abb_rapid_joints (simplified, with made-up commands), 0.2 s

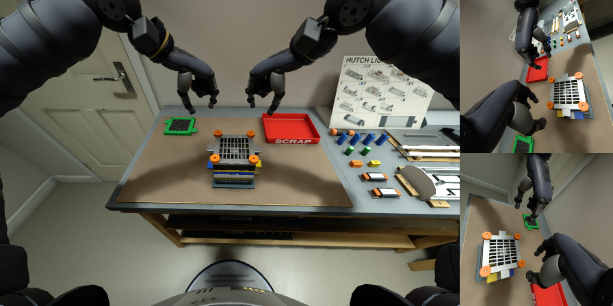R joints 108 44 -76 108 99 -74 19, 480 -82 255, 1 0 -100, 63 77 1, 22, tips 15 21 125, 15 72 125, 6 44 74, -10 40 66, -22 39 60. L joints 106 42 -75 105 104 -74 8, 481 72 254, 0 0 -100, -50 87 0, 22, tips 15 -21 124, 15 -72 125, 6 -44 74, -10 -40 66, -21 -39 60. Torso joints 616. Base. Head 0 48. Camera 129 0 466, 67 0 -74, 0 -100 0
T_ROB_R: MoveAbsJ [107.8,43.6,-76.4,108.5,99.2,-74.4,19.0], v10, fine, tool0;
T_ROB_R: g_MoveTo 21.9;
T_ROB_R: Set_thumb [15.3,21.2,124.6];
T_ROB_R: Set_index [15.1,72.5,125.4];
T_ROB_R: Set_middle [6.1,43.7,74.3];
T_ROB_R: Set_ring [-9.6,40.2,66.4];
T_ROB_R: Set_little [-21.6,38.8,59.8];
T_ROB_L: MoveAbsJ [105.9,41.6,-75.1,104.7,104.0,-74.3,8.0], v10, fine, tool0;
T_ROB_L: g_MoveTo 21.6;
T_ROB_L: Set_thumb [14.7,-21.4,124.4];
T_ROB_L: Set_index [15.3,-72.4,125.1];
T_ROB_L: Set_middle [6.1,-43.6,74.0];
T_ROB_L: Set_ring [-9.7,-40.4,66.1];
T_ROB_L: Set_little [-21.3,-39.2,59.9];
Set_torso [616.2];
Set_base [0.0,0.0,0.0];
Set_head [-0.1,48.0];

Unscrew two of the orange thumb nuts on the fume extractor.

T_ROB_R: MoveAbsJ [103.6,43.6,-78.2,110.4,94.6,-70.7,19.9], v300, fine, tool0;
T_ROB_R: g_MoveTo 22.4;
T_ROB_R: Set_thumb [15.4,21.3,124.6];
T_ROB_R: Set_index [15.2,73.1,125.1];
T_ROB_R: Set_middle [6.0,43.8,74.7];
T_ROB_R: Set_ring [-9.7,40.7,66.0];
T_ROB_R: Set_little [-20.6,38.8,60.0];
T_ROB_L: MoveAbsJ [102.0,39.8,-77.2,105.7,99.2,-70.3,9.2], v300, fine, tool0;
T_ROB_L: g_MoveTo 21.2;
T_ROB_L: Set_thumb [14.8,-21.2,124.4];
T_ROB_L: Set_index [14.6,-72.1,125.9];
T_ROB_L: Set_middle [6.0,-43.6,73.5];
T_ROB_L: Set_ring [-9.8,-40.4,65.4];
T_ROB_L: Set_little [-21.1,-39.2,60.0];
